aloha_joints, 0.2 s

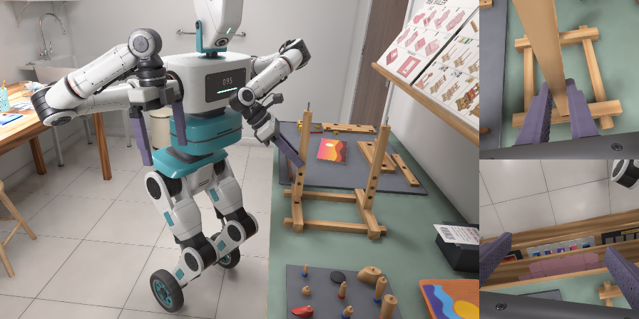R joints 147 88 -109 121 -70 114 -157, 313 -394 1024, 14 3 -99, -26 97 0, 128. L joints 114 -14 -109 85 -99 98 130, 489 -34 930, 58 40 -71, 58 -82 1, 20. Torso joints 271. Base. Camera 961 -850 1379, -59 68 -44, 74 67 3
[1.986, -0.250, -1.896, 1.481, -1.726, 1.707, 2.269, 0.15, 2.566, 1.533, -1.894, 2.114, -1.218, 1.985, -2.741, 1.00, 0.271, 0.000, 0.000, 0.000]

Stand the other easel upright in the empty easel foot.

[1.978, -0.263, -1.899, 1.460, -1.722, 1.714, 2.276, 0.00, 2.566, 1.534, -1.894, 2.114, -1.218, 1.985, -2.741, 1.00, 0.271, 0.000, 0.000, 0.000]
